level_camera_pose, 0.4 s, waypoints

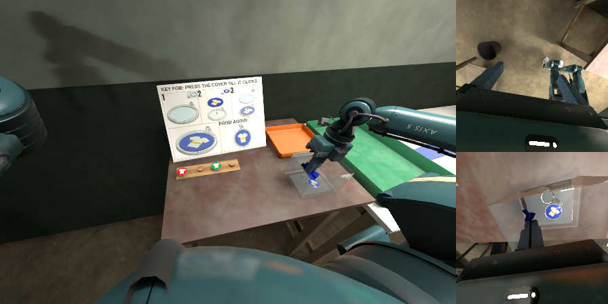R 275 385 332, -21 98 -4, 96 21 19, 2. L -539 167 66, 0 100 0, 94 0 34, 110. Base. Head -20 43. Camera 469, 0 68 73, 100 0 0
R569596333479598496596521519002 L365542266500600500594500534110 B500500500 E500500

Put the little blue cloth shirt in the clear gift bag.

R569610333480598496596521519000
